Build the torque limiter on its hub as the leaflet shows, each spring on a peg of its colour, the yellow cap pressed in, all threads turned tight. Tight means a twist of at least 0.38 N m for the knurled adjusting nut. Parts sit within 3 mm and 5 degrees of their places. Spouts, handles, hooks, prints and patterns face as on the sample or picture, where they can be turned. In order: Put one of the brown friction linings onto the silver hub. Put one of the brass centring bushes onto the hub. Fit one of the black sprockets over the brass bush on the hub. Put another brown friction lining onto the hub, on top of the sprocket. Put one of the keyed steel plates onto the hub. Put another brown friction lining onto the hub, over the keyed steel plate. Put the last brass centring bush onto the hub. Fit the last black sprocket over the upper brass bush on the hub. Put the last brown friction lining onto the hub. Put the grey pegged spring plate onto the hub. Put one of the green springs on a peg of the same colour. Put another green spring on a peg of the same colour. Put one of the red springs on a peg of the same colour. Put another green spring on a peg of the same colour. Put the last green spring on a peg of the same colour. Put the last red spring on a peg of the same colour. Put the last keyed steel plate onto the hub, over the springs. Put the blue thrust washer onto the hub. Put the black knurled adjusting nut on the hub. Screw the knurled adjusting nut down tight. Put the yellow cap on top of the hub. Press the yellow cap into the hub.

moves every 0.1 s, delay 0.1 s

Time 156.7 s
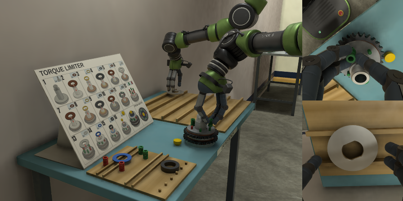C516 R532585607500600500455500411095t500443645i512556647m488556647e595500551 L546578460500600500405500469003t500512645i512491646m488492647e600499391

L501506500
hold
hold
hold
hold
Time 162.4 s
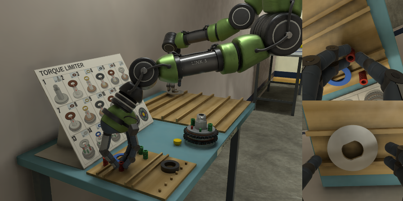C516 R532585607500600500455500411095t500443645i512556647m488556647e595500551 L480591417500600500412500453004t500511647i512489647m488490647e579511432

L501492500500502500500t500492496i500506497m500506497
L502485501499505500500t500491496i500507497m500507497
L508476506499508500500i500507497
L515470515500512500500
L527468527500516500500
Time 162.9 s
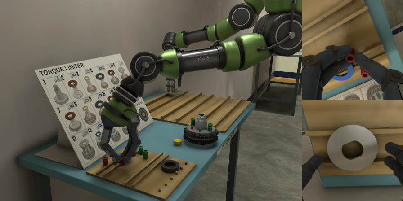C516 R531585607500600500455500411095t500443645i512556647m488556647e595500551 L482585419500600499409500460003t500510645i512489646m488490647e583511432

L536468539500520500500
L545470548500523500500
L550470554501525500500
L553470556501526500500
L555471557501527499500
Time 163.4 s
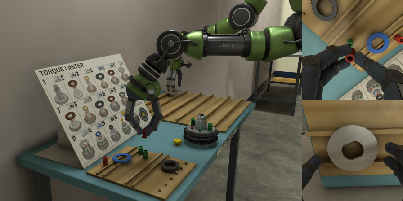C516 R532585607500600500455500411095t500443645i512556647m488556647e595500551 L497573435499600499401499487003t500510645i512489646m488490647e599509431

L557473556501527499500
L560476554501527499500
L565482549501526499500
L569488544501526499500
L571497537501526500500
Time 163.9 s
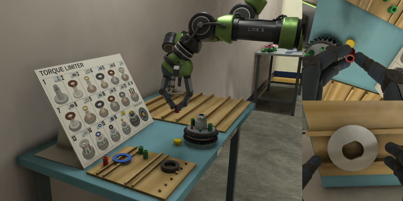C516 R532585607500600500455500411095t500443645i512556647m488556647e595500551 L522563457500600499403500524003t500510645i512489646m488490647e615503416

L569505532501525500500
L558517524501522499500
L544526518501518499500
L527530510500514499500
L515527506500510499500
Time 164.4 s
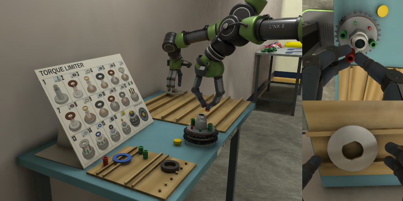C516 R532585607500600500455500411095t500443645i512556647m488556647e594500551 L547569468499600499417500555003t500510645i512489646m488490647e610495389

L507518502501506500500
L504509501501503500500
hold
hold
hold
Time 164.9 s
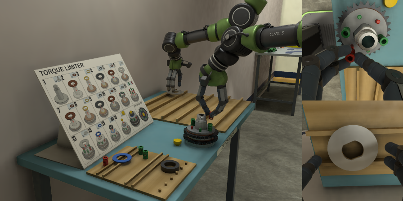C516 R532585607500600500455500411095t500443645i512556647m488556647e595500551 L548574468500600500420500560003t500510645i512489646m488490647e609495389

hold
L500503500
L499505501
L500508501
L500508501
L501508500
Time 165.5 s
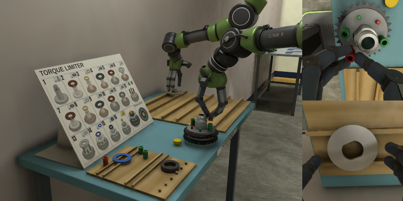C516 R532585607500600500455500411095t500443645i512556647m488556647e595500551 L548576468500600500420500560003t500510645i512489646m488490647e609496390

L501508500
L501508499
L500507500
L500505500
hold
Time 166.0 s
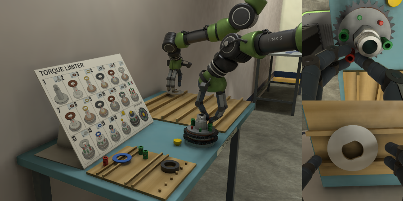C516 R532585607500600500455500411095t500443645i512556647m488556647e595500551 L548579469500600500420500560003t500510645i512489646m488490647e608497390

Lt500494497i500506498
L501500499t500495498i500505499m500505498
hold
Li500505498
Lt500497499i500503499m500503499
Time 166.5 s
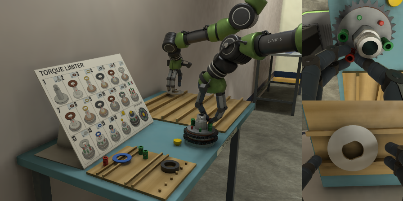C516 R532585607500600500455500411095t500443645i512556647m488556647e595500551 L548580469500600500420500560003t500510645i512489647m488490647e608497390

L501501499t500499500i500500499m500501500
Lt500501500i500498500m500498500
Lt500503500i500497500m500497500
Lt500504500i500496500m500496500
Lt500505500
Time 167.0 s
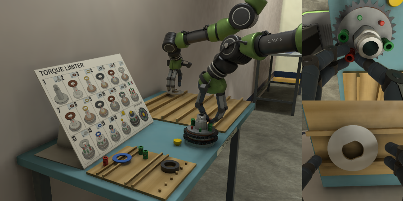C516 R532585607500600500455500411095t500443645i512556647m488556647e595500551 L548580469500600500420500560007t500511645i512487647m488487647e608497390

L500499500
L500497500t500505501
L500493500
L500490500t500504501
L501485499i500501500
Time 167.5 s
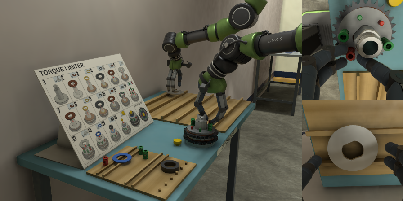C516 R532585607500600500455500411095t500443645i512556647m488556647e594500551 L548579469500600500420500560014t500515645i512484647m488485647e608497390

L501479499500498500500t500501500
L498471498500495500500t500499500
L493463496500490500500
L480467489500486500500
L463481480500482500500
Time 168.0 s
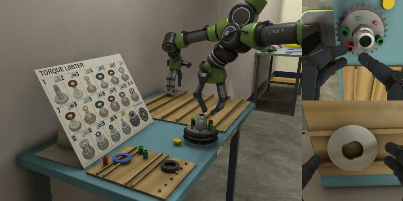C516 R532585607500600500455500411095t500443645i512556647m488556647e595500551 L547570468500600500417500556015t500517646i512485647m488485647e610495389

L448499472500479500500
L438514467500477500500
L434522465499476501500
L432526463499475501500
L433526463499476501500
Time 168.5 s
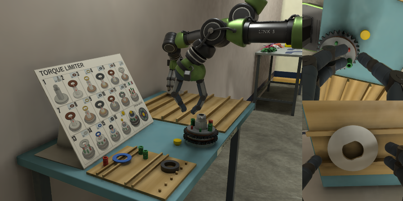C516 R532585607500600500455500411095t500443645i512556647m488556647e594500551 L524570457500600500403500526014t500516646i512485647m488485647e615503416

L435525464500477501500
L441524467500479501500
L449522471499481501500
L459519477499484500500
L471516484499488500500
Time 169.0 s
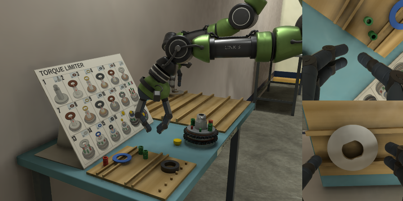C516 R531585607500600500455500411095t500443645i512556647m488556647e595500551 L500579445500600500400500498014t500516646i512485647m488485647e601509428

L481513490500492500500
hold
L497503498500498501500
hold
hold
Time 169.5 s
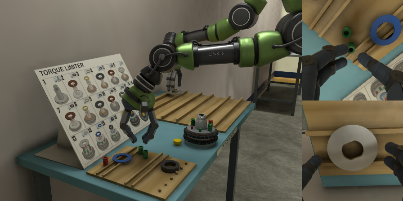C516 R532585607500600500455500411095t500443645i512556647m488556647e595500551 L492585441501600500401501486014t500516646i512485647m488485647e593510430

hold
L500504499t500502500i500498500m500498500
L500509498
L500513498
L501515499
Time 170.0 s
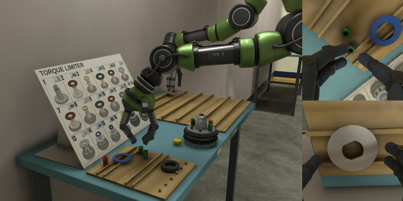C516 R532585607500600500455500411095t500443645i512556647m488556647e595500551 L492586441500600500401500486016t500518646i512484647m488484647e593510430

L501513499
L501511500
L501506500
hold
hold
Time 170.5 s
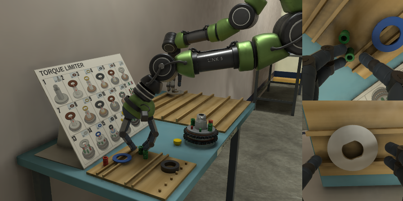C516 R532585607500600500455500411095t500443645i512556647m488556647e595500551 L492591441500600500401500486018t500518646i512483647m488483647e591511430

L501500499
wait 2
L501500500t500495500i500506500m500507500
hold
L501501500t500495500m500507499
Lt500495500i500506500m500507499
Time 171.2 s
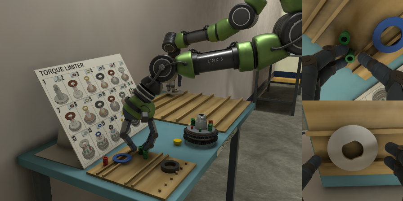C516 R532585607500600500455500411095t500443645i512556647m488556647e595500551 L492591441500600500401500486009t500514646i512487647m488488647e591511430

Lt500495500i500506500m500506500
Lt500499500i500506500m500501500
L501499499t500497499i500502499m500502499
L501499500t500494497i500504497m500505497
L501498500500499500500t500490495i500506496m500507496
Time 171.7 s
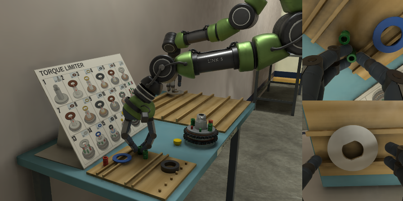C516 R532585607500600500455500411095t500443645i512556647m488556647e595500551 L492591441500600500401500486005t500513646i512491648m488491647e591511430

L500498501501499501500t500492496i500505497m500506497
L500496502502498501500
L499495504503497502500i500506498
L499493506504496502500
L498492507505495503500
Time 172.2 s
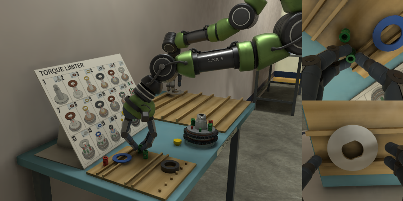C516 R532585607500600500455500411095t500443645i512556647m488556647e595500551 L492591441499600502401499484003t500511645i512490646m488491646e592510430

L497490509507494503500t500493497i500507497m500506497
L497489511508493504500m500507497
L496486513510492504500
L496485514511491505500
L495482515512489505500
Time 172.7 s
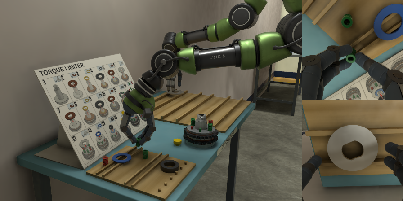C516 R532585607500600500455500411095t500443645i512556647m488556647e595500551 L490587446494599511403497475003t500511645i512491646m488492646e593510430

L496481516513488505500
L494478518515488505500
L494476519516487506500
L493474520518487506500
L493472520519486506500
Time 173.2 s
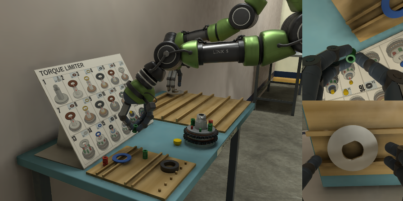C516 R532585607500600500455500411095t500443645i512556647m488556647e595500551 L487578454483594530410497457003t500511645i512491646m488492646e597510429

L492469520520485506500
L492467521521484506500
L491464521523484506500
L492463521524484505500
L492460520526484505500
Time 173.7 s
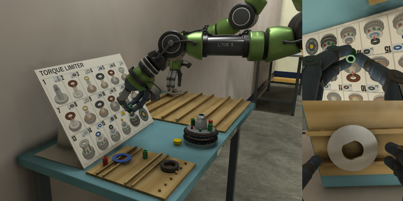C516 R532585607500600500455500411095t500443645i512556647m488556647e595500551 L484566462469582549420505441003t500511645i512491646m488492646e600509428

L492458518527483505500
L492457517528483505500
L492456515529482504500
L493455513530482504500
L493453511532482503500
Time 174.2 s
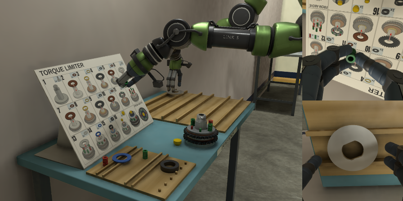C516 R532585607500600500455500411095t500443645i512556647m488556647e595500551 L480546471449554567437529428003t500511645i512491646m488492646e604508426

L494453509533483502500
L495454506534483502500
L496455503534482501500
L496456500535482500500
L497458496535482499500
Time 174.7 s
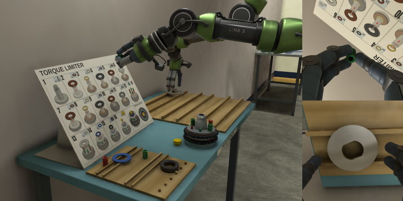C516 R532585607500600500455500411095t500443645i512556647m488556647e595500551 L477529475432524570452558434003t500511645i512491646m488492646e607507425

L498461493536482498500
L500464490536482497500
L501468488537482497500
L502472486537483496500
L503477484538483495500
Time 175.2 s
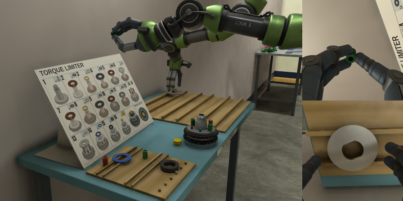C516 R532585607500600500455500411095t500443645i512556647m488556647e595500551 L475512472416495554470587461003t500511645i512491646m488492646e610506423

L504482482538483494500
L505487480537482493500
L506493479537482492500
L507497480535484491500
L505500485525488494500
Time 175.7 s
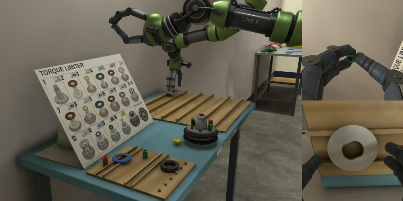C516 R532585607500600500455500411095t500443645i512556647m488556647e595500551 L476505464405483525484599505003t500511645i512491646m488492646e613504420

hold
L502500497505497499500
hold
hold
L501499499
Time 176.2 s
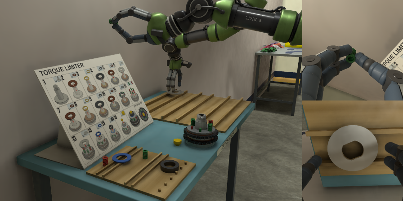C516 R532585607500600500455500411095t500443645i512556647m488556647e595500551 L477505460402485511488596526003t500511645i512491646m488492646e615504419

L503501496506498498500
L506505490517492494500
L510511485527487491500
L513516482532484489500
L515521482534483487500
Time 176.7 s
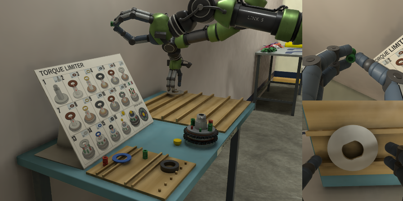C516 R532585607500600500455500411095t500443645i512556647m488556647e595500551 L479508456400493497493588547003t500511645i512491646m488492646e616503418

L516524484534482486500
L518528486533482485500
L520531488532482485500
L522534490531482485500
L524536491530482484500
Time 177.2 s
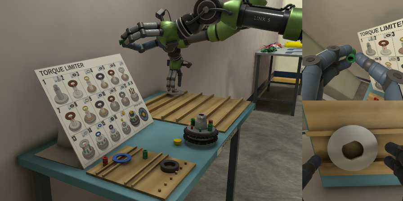C516 R532585607500600500455500411095t500443645i512556647m488556647e595500551 L486520450406522475492560580003t500511645i512491646m488492646e619501415

L526537494529482484500
L528537496528482483500
L529538498527482483500
L530538500525482483500
L531537501524482483500
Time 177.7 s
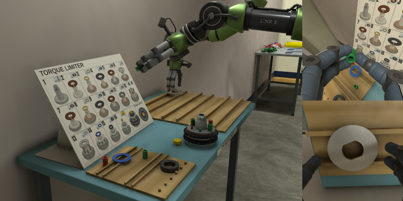C516 R532585607500600500455500411095t500443645i512556647m488556647e595500551 L496535448421552468482531593003t500511645i512491646m488492646e622499413

L531535503523482484500
L532534504522482484500
L532533506521482484500
L531531507519483484500
L531529507518483484500
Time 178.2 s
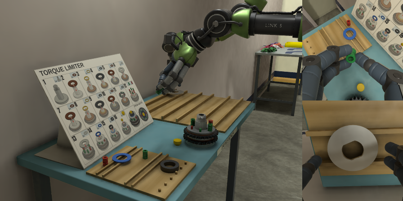C516 R532585607500600500455500411095t500443645i512556647m488556647e595500551 L511552449447580471461507592003t500511645i512491646m488492646e624498410

L530527507517484485500
L529526507516484486500
L528524508515485487500
L527522508514486487500
L525520508512487487500
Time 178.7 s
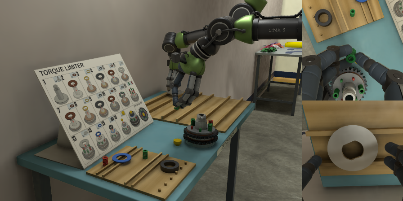C516 R532585607500600500455500411095t500443645i512556647m488556647e595500551 L523563453471594482442498581003t500511645i512491646m488492646e625496408

L523517508511487488500
L521515508510488489500
L520514507509489490500
L518513506508490491500
L516511506507491492500
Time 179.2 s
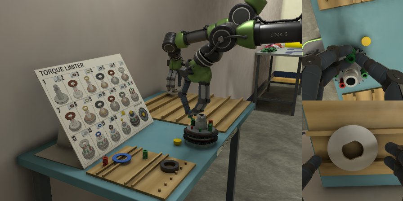C516 R532585607500600500455500411095t500443645i512556647m488556647e595500551 L531569456487599491429498571003t500511645i512491646m488492646e625496407

L514509505506492493500
L513508504505493494500
L511506504505494495500
L509505503504495496500
L506503502503496497500
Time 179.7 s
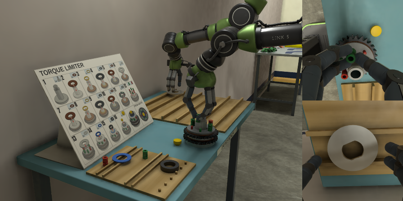C516 R532585607500600500455500411095t500443645i512556647m488556647e595500551 L537573458497600498422499563003t500511645i512491646m488492646e625496407

L505502501
L503501501501498499500
hold
hold
hold
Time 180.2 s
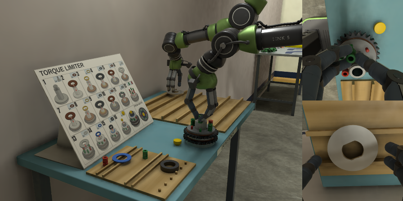C516 R532585607500600500455500411095t500443645i512556647m488556647e595500551 L538574458500600500420500560003t500511645i512491646m488492646e625496406

L501500499
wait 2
L501503499
L502505498
L502508498
L501508499
L501509499
